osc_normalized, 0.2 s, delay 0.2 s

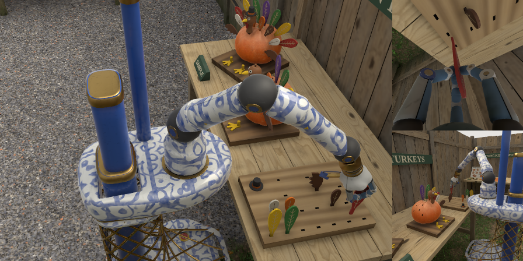R 576 -252 179, 44 0 -90, 78 49 38, 1, tips 0 -8 143, 8 7 144, -7 0 142. Base. Camera -123 -958 1230, 16 72 -68, 98 -22 0

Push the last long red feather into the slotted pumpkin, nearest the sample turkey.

[0.000, 0.000, 0.000, 0.000, 0.000, 0.000, 0.69, 0.000, 0.000, 0.000, 0.000, 0.000, 0.000, 0.000, 0.000, 0.000, 0.000, 0.000, 0.000]
